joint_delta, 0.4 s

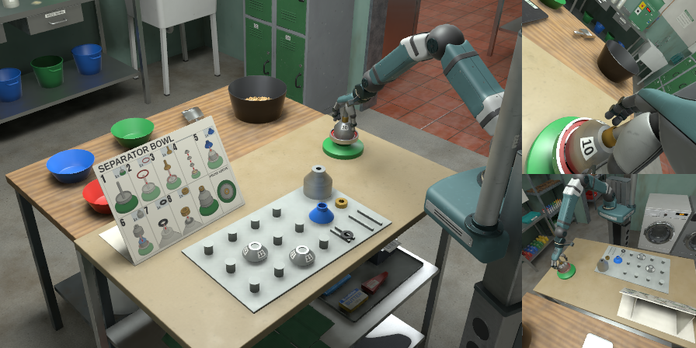R joints -5 51 84 8 -1, 736 71 109, 1 -1 -100, 99 10 1, 78, tips 15 0 124, 24 93 125, 7 93 125. Torso joints 755. Base. Camera -883 1121 1158, 76 -34 -55, -41 -91 0

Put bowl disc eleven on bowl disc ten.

R480441545513500500t500500500i500500500m500500500 B500500500
